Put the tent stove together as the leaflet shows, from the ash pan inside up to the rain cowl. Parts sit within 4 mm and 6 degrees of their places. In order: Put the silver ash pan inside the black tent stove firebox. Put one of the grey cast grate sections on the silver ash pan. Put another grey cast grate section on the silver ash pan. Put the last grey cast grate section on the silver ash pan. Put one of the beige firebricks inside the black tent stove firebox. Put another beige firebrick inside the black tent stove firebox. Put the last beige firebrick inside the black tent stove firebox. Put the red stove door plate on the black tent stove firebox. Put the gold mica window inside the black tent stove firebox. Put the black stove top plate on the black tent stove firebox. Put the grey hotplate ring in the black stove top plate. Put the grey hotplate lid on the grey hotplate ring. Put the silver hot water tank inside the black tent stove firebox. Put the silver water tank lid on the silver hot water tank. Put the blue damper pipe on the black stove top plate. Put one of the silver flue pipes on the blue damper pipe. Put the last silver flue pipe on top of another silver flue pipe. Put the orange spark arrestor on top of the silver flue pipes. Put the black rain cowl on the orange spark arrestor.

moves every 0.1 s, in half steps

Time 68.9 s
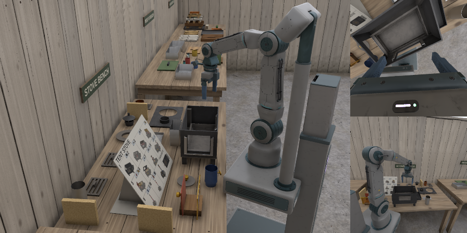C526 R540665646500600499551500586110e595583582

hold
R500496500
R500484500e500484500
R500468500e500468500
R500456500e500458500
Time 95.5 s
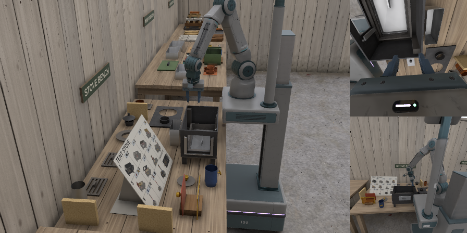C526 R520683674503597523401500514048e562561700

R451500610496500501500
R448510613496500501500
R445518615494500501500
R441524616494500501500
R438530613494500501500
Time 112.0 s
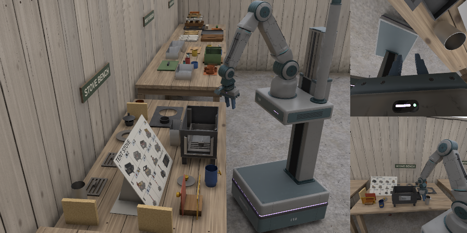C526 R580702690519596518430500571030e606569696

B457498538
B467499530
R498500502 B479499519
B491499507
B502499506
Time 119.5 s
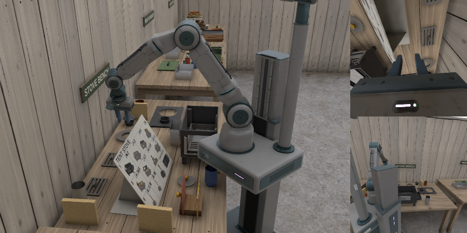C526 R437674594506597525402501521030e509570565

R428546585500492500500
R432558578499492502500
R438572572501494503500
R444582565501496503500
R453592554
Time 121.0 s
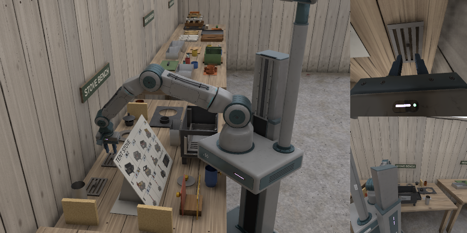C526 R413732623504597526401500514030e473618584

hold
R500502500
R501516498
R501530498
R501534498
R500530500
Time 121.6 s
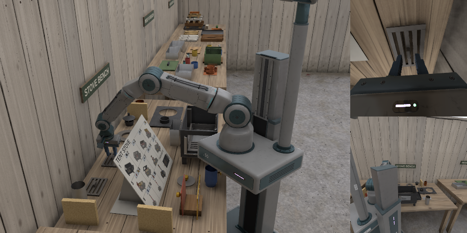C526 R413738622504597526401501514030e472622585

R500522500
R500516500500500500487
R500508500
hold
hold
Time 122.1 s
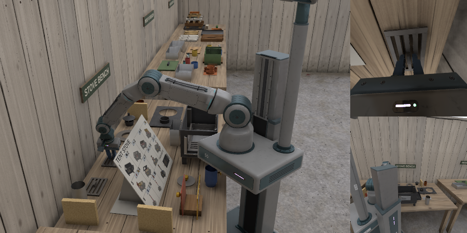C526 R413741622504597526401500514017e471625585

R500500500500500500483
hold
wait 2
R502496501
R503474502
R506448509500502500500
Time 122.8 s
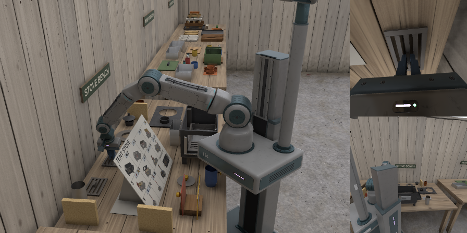C526 R414740623504597526401501514008e471623585

R518426525500506500500
R535418542500510500500
R555414564500516500500
R569418575500522500500
R580426577500528500500
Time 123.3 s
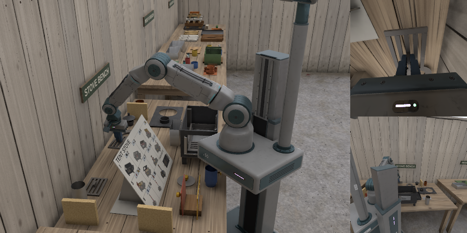C526 R425719635507597525403500525008e480606591

R584430574500532500500
R590434568501536498500
R595436563501540498500
R598440555500544500500
R600442547500548500500
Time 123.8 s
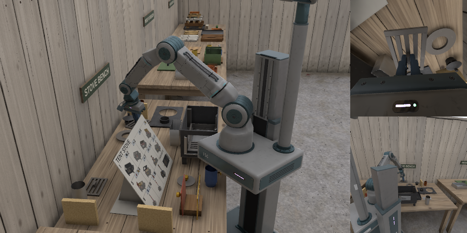C526 R449703653515597521418500557008e493590597

R602444536500550500500e542456500
R606446527501550498500
R607448516501550498500
R610450508498550499500
R610452499498550499500
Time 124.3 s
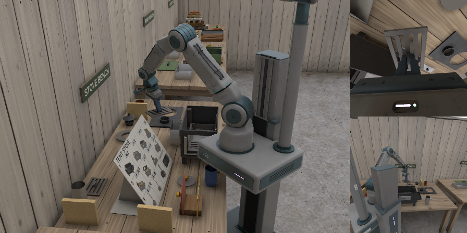C526 R478689659523597511453501588008e506578596

R614452490500548500500
R614456478501546498500
R615462469501544498500
R616470458500542500500
R616478451500538500500
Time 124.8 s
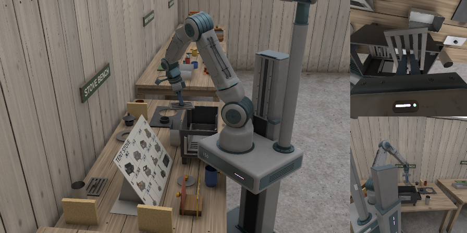C526 R509679652525597501494500600008e523566590

R607492448498530499500
R591508450499522497500
R568526462499514497500
R544542473500508500500
R523554486500504500500
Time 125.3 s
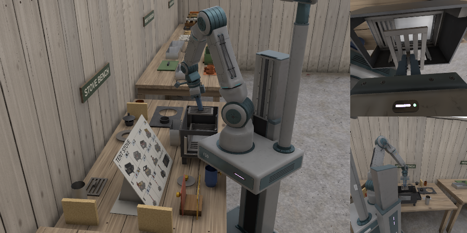C526 R530683640525597496513501599008e533561586

R508558495
R500564500
R498572499
R498580499
R500580500
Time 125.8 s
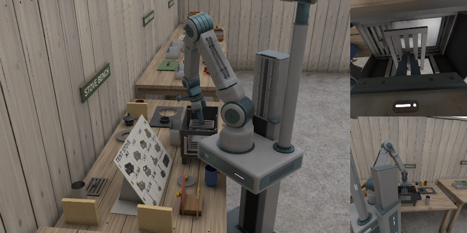C526 R531703639526597496514501599008e520570597

R500564500
R501542498
R500518500
hold
R500496500
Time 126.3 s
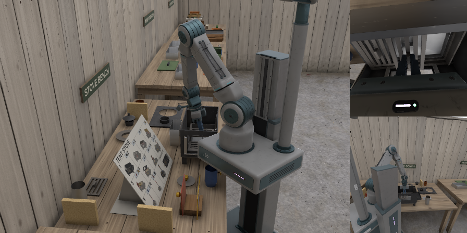C526 R531713639526597496514501599008e515577605

hold
hold
hold
R500500500
R503504499499500497500
R504508500
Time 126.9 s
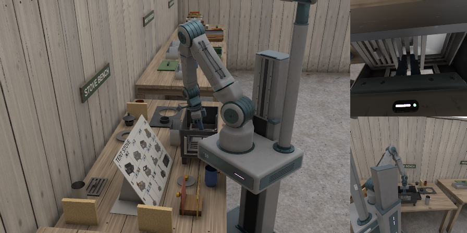C526 R532714639527596496514501599008e514577605

R503508499
R501508498
R498508499
R498508499
R500510500
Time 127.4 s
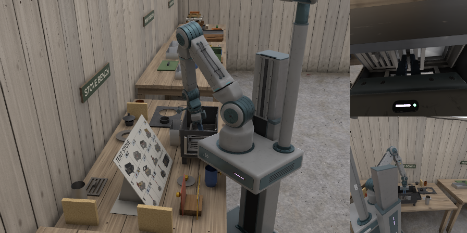C526 R532717639527596496514501599008e512579607

R500510500
R498508499
R499508497
R500508496
R501508498
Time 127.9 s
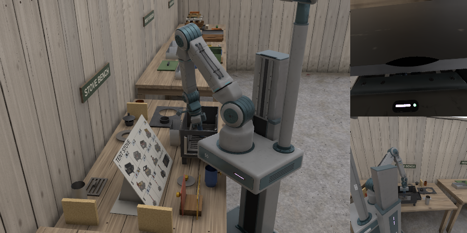C526 R532720639527596496514501599008e511582609

R500510500
hold
R500498500
hold
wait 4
R498498499500500500510
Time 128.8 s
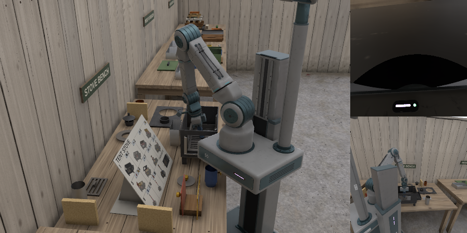C526 R532721639527596496514501599008e511583610

R498500499
hold
R500498500
R502494501
R500478500
R498454499
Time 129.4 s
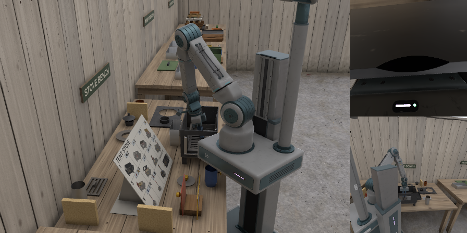C526 R532719639527596496514501599018e511581609

R492430498
R483412497500500500530
R467404492
R449406488501500503500
R429414483
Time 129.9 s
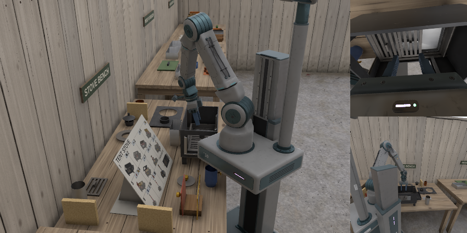C526 R525697637525597496514500599048e522567591

R413422478501500503500
R398434471500500504500
R388444465500500504500
R381454461500500504500
R378464454500500507500
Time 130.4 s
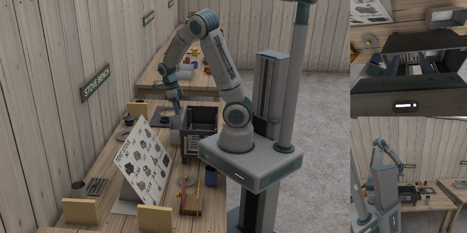C526 R497679629522597497514500599048e524563580

R377474449500500507500
R377478444499500509500
R378484442501500510500
R381488437501500510500
R383494434501500510500
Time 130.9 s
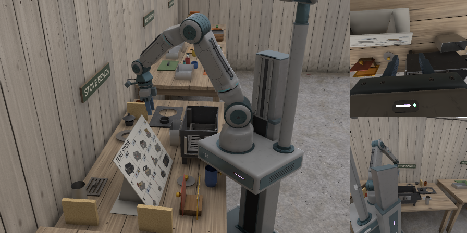C526 R465674615515599498514500599048e515567574

R384500429501500510500
R387506427501498510500
R391512425500498507500
R398520424500500507500
R406530424500500507500
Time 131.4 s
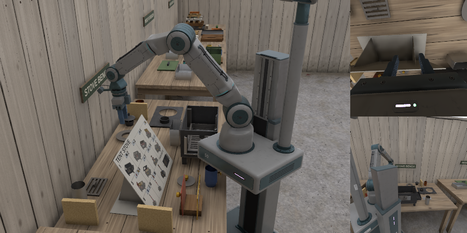C526 R435676596508600499513500599048e501576567

R410540424500500507500
R413552424500500507500
R422564427500500507500
R434574435501500505500
R446582446501500505500
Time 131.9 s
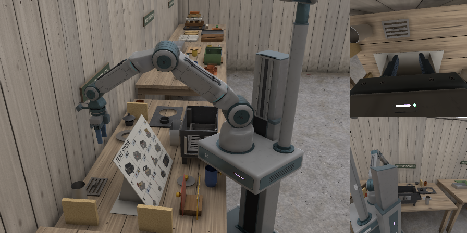C526 R413691576503600500513500599048e486591560

R455588454
R463594464
R472600469499500502500
R480606476
R486608484
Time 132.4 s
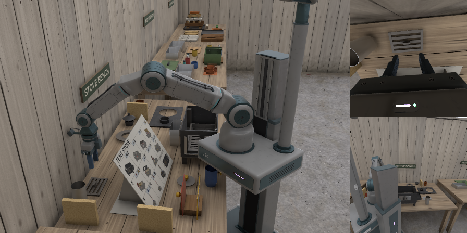C526 R403717567502600500513500599048e475610556

R491594492
R496572495
R499540497501500503500
R500516500
hold
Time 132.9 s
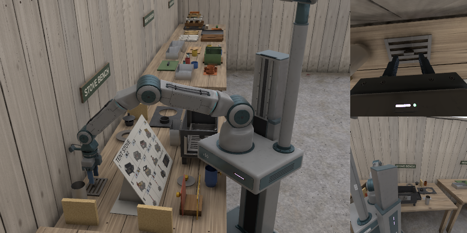C526 R402733565501600500513500599048e471621555

hold
R502502501
R502522501
R502542501
R499542502
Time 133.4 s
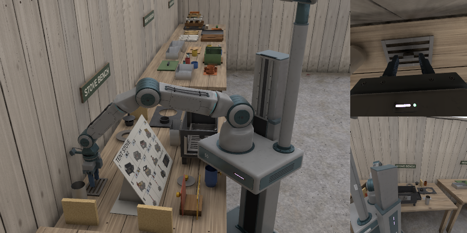C526 R402739566501600500513500599048e470624556

R499528502500500500489
R500514500
R500506500
hold
R502500501500500500463
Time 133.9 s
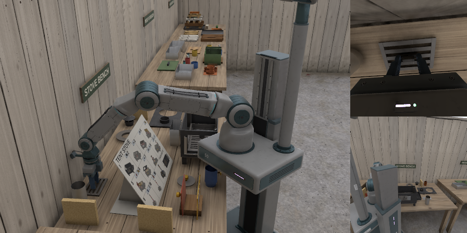C526 R402742566501600500513500599027e469627556

hold
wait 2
R500496500
R501478505
R501456517500502500500
R504440547499506502500
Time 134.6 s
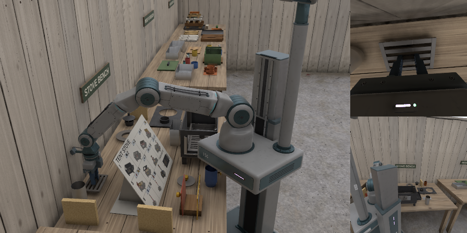C526 R402736568501600500514500599028e469624557

R509438578499508502500
R516440605500512500500
R523442617500518500500
R528446620500520500500
R532450620500522500500
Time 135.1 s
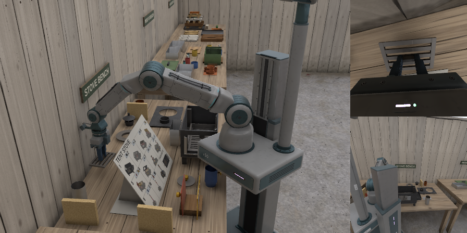C526 R408722597500600500528500596028e474612571

R538452619500526500500
R543452617500530500500
R548450613500532500500
R556452609501532498500e522472537
R563454604501534498500e526470534
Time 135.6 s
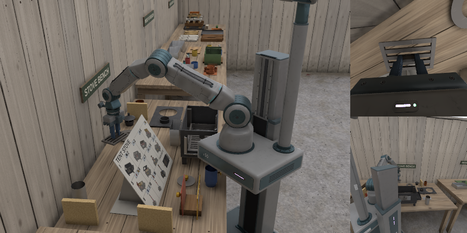C526 R422710628501600499555500584028e480603584

R569454598500538500500
R577452593500540500500
R584454586500540500500
R590456576500540500500
R597454571501542498500
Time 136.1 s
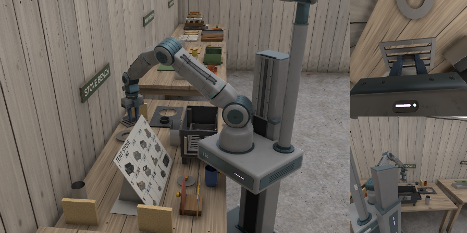C526 R444698650500600499582500558028e490593593

R604456561501540498500
R609458552500540500500
R614458543500540500500
R619460535500538500500
R623464525500534500500
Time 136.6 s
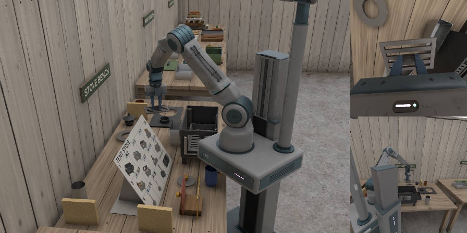C526 R474688662500600499597500524028e503581596

R624466519500534500500
R627468511501532498500
R629472503499528497500
R633478496498524499500
R632484491500522500500
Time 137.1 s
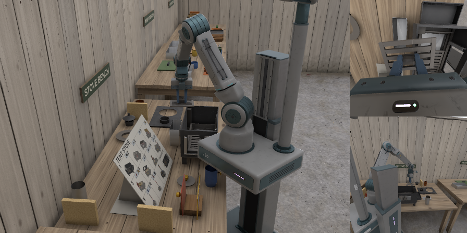C526 R509681663500600499600500497028e518570595

R622494488500520500500
R607502485500514500500
R583516487501510498500
R563528489499508497500
R535542493
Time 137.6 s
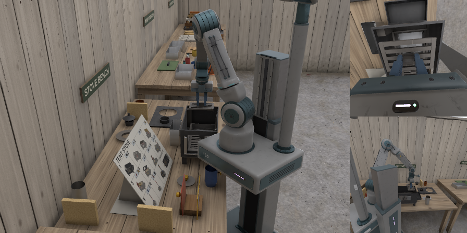C526 R533686659500600499599500486028e528566596

R513554498500500500500
R503566499
R500574500
R500580500
R499578497
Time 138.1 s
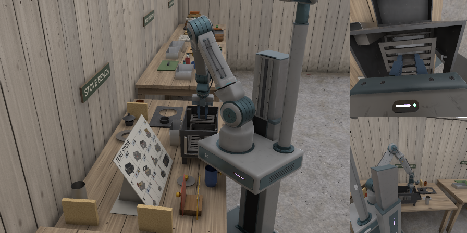C526 R533706659500600499599500486028e523574609

R499562497
R501542498
R500520500
hold
hold
hold
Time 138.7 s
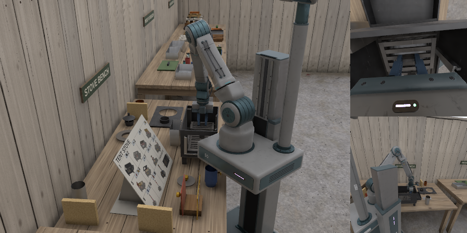C526 R533714659500600499599500486028e522579616

R503498499
R505502499
R508504498
R505506499
R501508498
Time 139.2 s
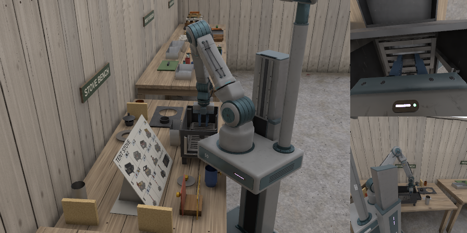C526 R534716659500600499599500486028e523580618

R500508500
R499508502500502500500
R499508502
R500510500
R500510500
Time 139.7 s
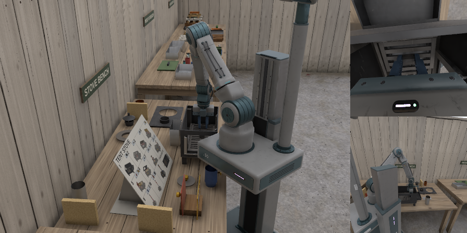C526 R534719659500600499599500485028e523582620

R500508500
R500508500
R501508498
R501510498
R501508498
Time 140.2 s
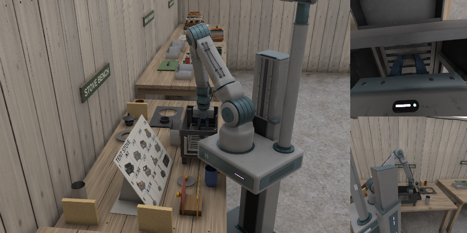C526 R534722659500600499599500486028e523584622

R500502500
hold
hold
R500498500
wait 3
R500500500500500500510
hold
hold
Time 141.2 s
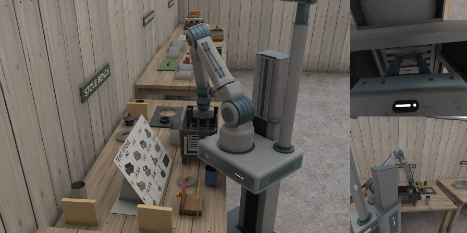C526 R534722659500600499599500486038e523584623

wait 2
R501498498
R500488500
R500464500
R498442496
R491422488500498500500
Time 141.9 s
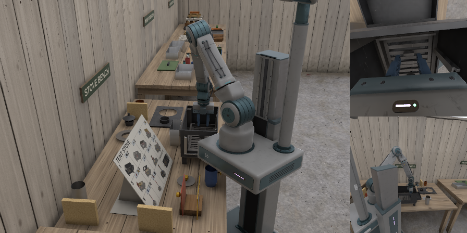C526 R534713658500600499599500486038e523580617

R483414478500496500504
R474416461500492500500
R466426444498490499500
R455436428498486499500
R446444416500482500500
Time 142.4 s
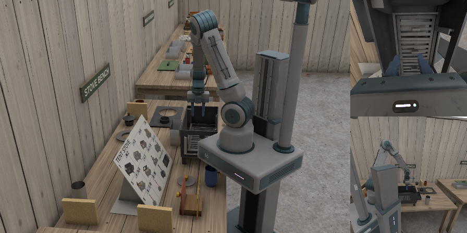C526 R524693645500600499600500496042e526566594

R441454404500478500500
R439462395500474500500
R438472390500470500500
R442480388498468499500
R445486387498466499500
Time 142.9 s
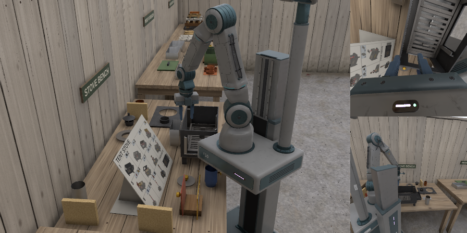C526 R509685616501600499598499522042e540558574

R445488387499464502500
R448492385499464502500
R451496384500462500500
R454498383498462499500
R455500381497462501500
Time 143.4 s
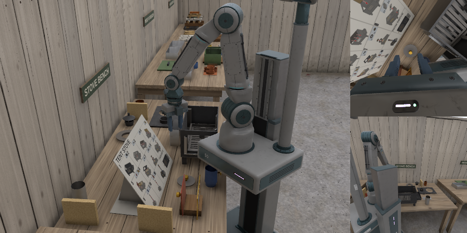C526 R495683586501600500584499554042e547556567

R458502381497460501500
R460506380499460502500
R463508379499462502500
R466508379498462499500
R467510377498464499500
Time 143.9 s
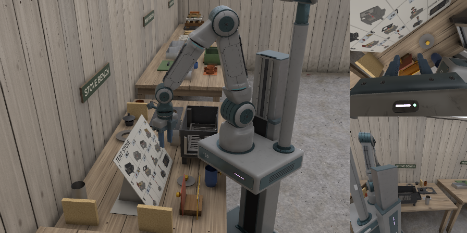C526 R485685554501600501560499580042e541557559

R471514375497464501500
R475518375497466501500
R475520375500468500500
R478526374500470500500
R482532375498472499500
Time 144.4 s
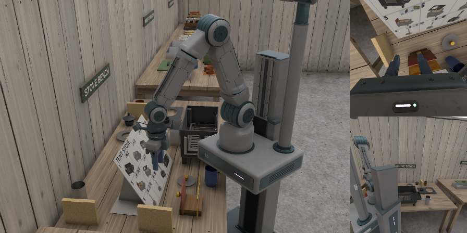C526 R479690521501600501533499594042e530562544

R486540380497476501500
R487548389497480501500
R491556410499486502500
R494560433500490500500
R496558460
